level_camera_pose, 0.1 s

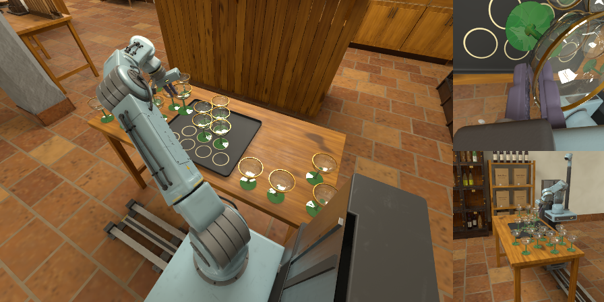R -234 482 731, 40 92 1, 92 -40 3, 9. Base. Camera 706, 0 76 64, 100 0 0
R442621433540592501592460503009 B500500500

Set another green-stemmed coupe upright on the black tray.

R440631433540592501592460503000
